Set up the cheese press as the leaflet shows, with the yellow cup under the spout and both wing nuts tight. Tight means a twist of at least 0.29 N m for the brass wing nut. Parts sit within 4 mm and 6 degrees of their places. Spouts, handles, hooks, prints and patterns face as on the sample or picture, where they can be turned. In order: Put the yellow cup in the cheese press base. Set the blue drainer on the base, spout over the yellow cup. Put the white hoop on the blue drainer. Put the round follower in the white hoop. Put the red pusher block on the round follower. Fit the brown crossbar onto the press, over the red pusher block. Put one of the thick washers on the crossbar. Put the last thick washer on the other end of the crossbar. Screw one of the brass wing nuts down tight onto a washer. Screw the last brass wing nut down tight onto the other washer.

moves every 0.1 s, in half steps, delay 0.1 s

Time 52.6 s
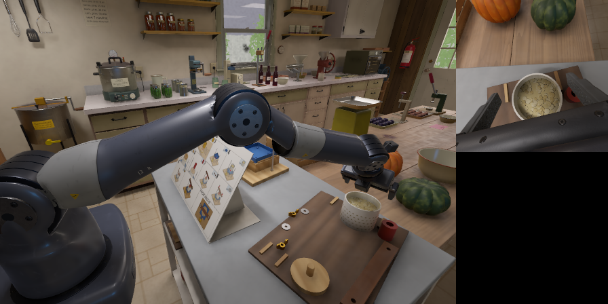C526 R608608392548576544568499427110e503533346

hold
hold
R496518502
R496540505
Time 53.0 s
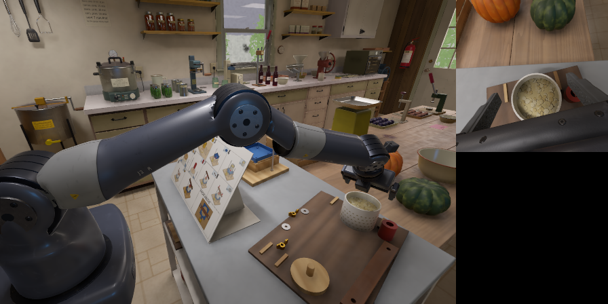C526 R608608391548576544568499427110e503533345

R496556505
R498560501
R499550498
R499532498
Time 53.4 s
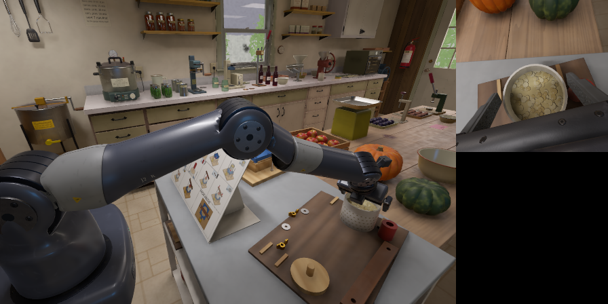C526 R608621392548576544568499427110e505540346

R497514499
hold
hold
R499498498500500500485
hold
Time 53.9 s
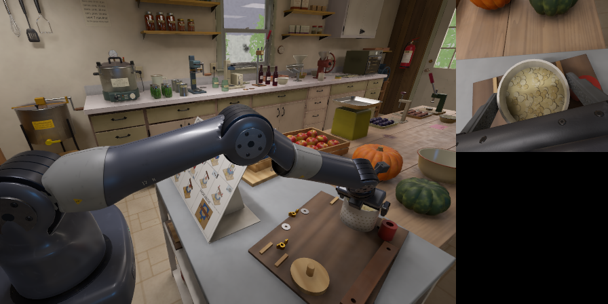C526 R608624392548576544568499427110e505543347

hold
hold
R497494499
R496476502500498500492
